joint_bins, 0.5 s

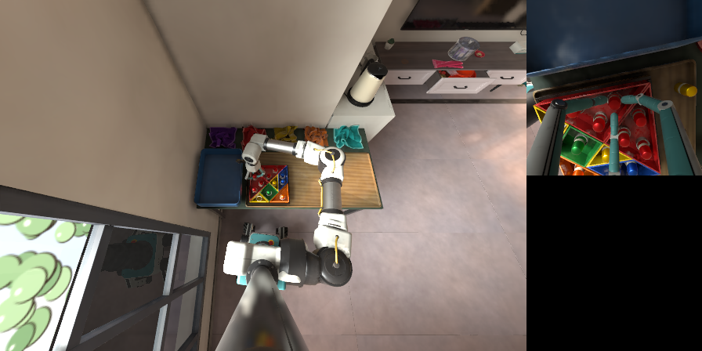R joints 87 10 -103 84 -95 75 -69, 472 106 787, 0 0 -100, 82 -57 0, 31, tips 0 -22 199, 18 11 200, -19 11 200. Torso joints 331. Base. Camera 78 3 1830, 36 4 -93, 11 -99 0

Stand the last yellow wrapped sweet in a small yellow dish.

130 123 134 96 137 133 99 49 128 126 128 130 128 128 127 128 128 128 128 128 128
